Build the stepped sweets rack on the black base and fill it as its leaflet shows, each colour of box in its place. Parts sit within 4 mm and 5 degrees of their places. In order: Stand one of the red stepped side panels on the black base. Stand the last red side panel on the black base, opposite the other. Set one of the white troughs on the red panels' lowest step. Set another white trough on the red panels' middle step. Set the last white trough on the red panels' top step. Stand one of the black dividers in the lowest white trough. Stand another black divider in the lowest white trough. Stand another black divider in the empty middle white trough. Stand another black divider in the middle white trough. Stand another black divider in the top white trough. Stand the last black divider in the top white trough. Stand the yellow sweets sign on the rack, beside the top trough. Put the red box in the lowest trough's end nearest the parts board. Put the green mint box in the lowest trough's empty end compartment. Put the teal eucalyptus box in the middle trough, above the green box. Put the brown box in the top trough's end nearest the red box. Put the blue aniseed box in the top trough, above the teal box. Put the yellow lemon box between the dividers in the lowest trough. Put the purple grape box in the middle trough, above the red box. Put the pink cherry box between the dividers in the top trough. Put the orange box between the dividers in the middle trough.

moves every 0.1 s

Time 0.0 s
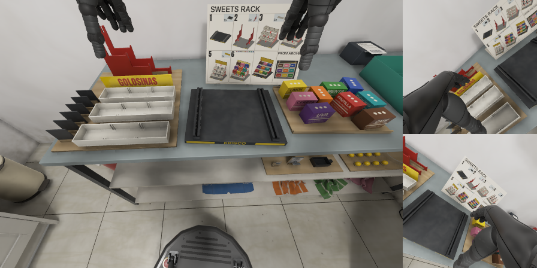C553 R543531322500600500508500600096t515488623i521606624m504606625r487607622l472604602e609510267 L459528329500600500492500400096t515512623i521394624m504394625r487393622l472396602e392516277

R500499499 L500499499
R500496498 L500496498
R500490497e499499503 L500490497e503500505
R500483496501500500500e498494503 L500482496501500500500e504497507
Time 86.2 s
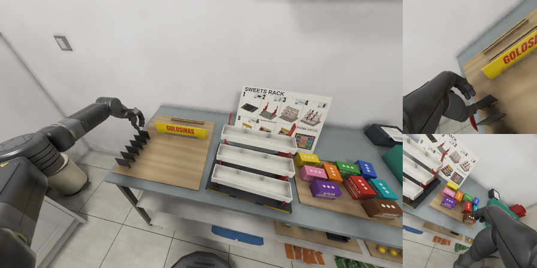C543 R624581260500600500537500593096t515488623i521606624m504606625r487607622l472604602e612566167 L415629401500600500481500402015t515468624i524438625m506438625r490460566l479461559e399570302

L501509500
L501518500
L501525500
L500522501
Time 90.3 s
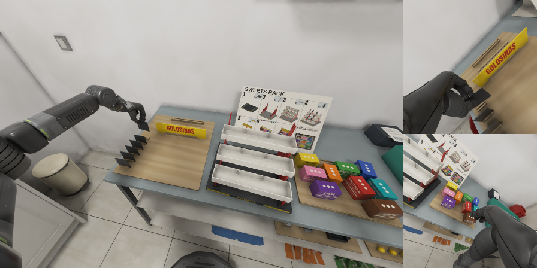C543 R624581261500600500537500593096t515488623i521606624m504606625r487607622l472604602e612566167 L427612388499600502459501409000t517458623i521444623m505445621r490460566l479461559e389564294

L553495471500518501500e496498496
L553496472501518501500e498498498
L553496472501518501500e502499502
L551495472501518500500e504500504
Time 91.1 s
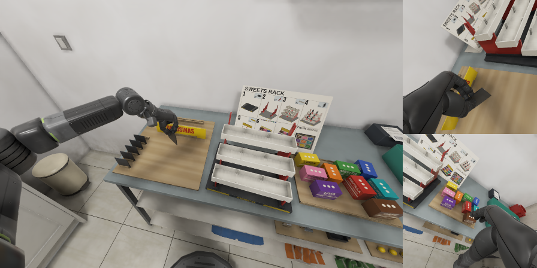C543 R624581260500600500537500593096t515488623i521606624m504606625r487607622l472604602e612566167 L468609365497600506421502439000t517458623i521444623m505445621r490460566l479461559e391562297

L552495472501518500500
L552495472501518500500
L551496471501518501500
L551496471501518501500e526497518
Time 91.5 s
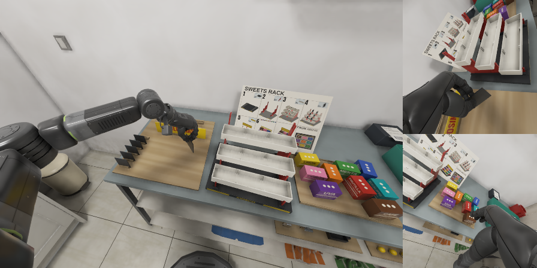C543 R624581260500600500537500593096t515488623i521606624m504606625r487607622l472604602e612566167 L489607354498600508408501460000t517458623i521444623m505445621r490460566l479461559e399563303

L550495472501517501500
L551495472501517501500
L551496471501518501500
L551496472501518500500
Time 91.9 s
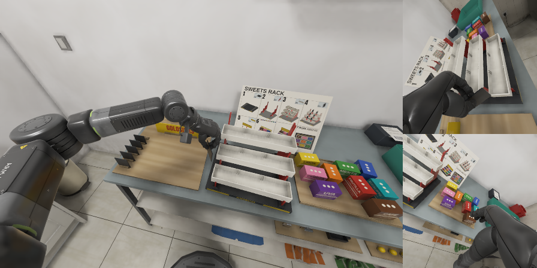C543 R624581260500600500537500593096t515488623i521606624m504606625r487607622l472604602e612566167 L509605343498599511401500483000t517458623i521444623m505445621r490460566l479461559e411562310

L551495472501518500500e541497516
L550495472501518501500
L550495472501517501500
L550495471501517500500
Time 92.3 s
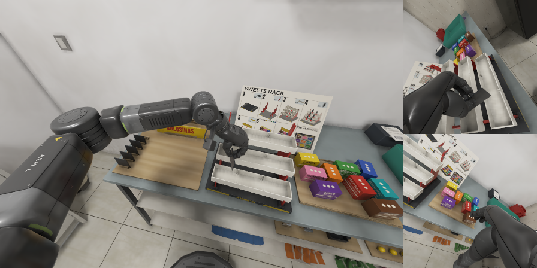C543 R624581260500600500537500593096t515488623i521606624m504606625r487607622l472604602e611566167 L530603332500599512400499508000t517458623i521444623m505445621r490460566l479461559e428561316

L550495472501517500500
L549496472501518501500e552497504
L549501475502518501500e552499500
L545509480502516500500e550503497
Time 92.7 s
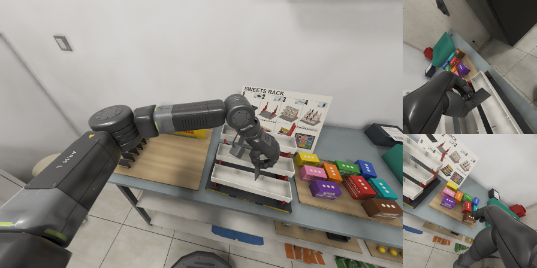C543 R624581261500600500537500593096t515488623i521606624m504606625r487607622l472604602e611566167 L550603322501599514405497531000t517458623i521444623m505445621r490460566l479461559e448561318

L537522490501510500500
L525531500500504500500
L514532507
L506527509
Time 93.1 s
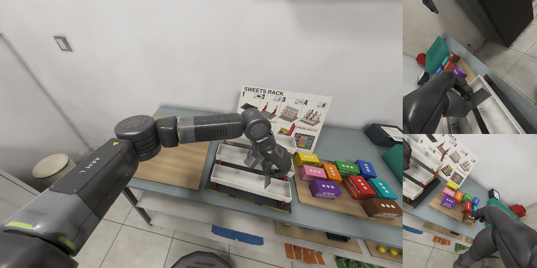C543 R623581261500600500537500593096t515488623i521606624m504606625r487607622l472604602e611566167 L560615321502599514407496538000t517458623i521444623m505445621r490460566l479461559e460567317

L502516507
hold
hold
hold
hold
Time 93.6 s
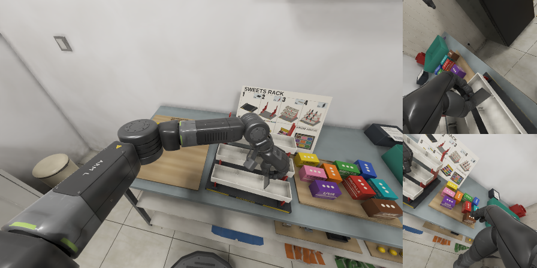C543 R624581261500600500537500593096t515488623i521606624m504606625r487607622l472604602e611566167 L560618322502599514407496537000t517458623i521444623m505445621r490460566l479461559e461569316

hold
L498499501
L498498501
hold
L499499501
